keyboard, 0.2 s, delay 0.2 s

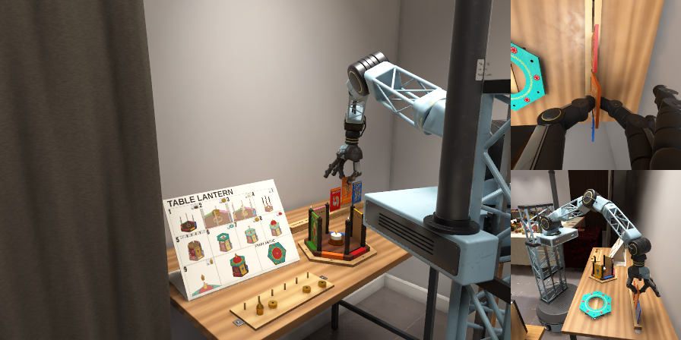R 431 416 1659, -6 100 8, -63 -9 77, 0, tips 0 -12 175, 30 105 172, 0 11 177, -30 105 172. Base. Camera 1377, 0 21 98, 100 2 0

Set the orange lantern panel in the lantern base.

> a1 r46 s3 e4 index 0 -2 1 ring 0 -4 2
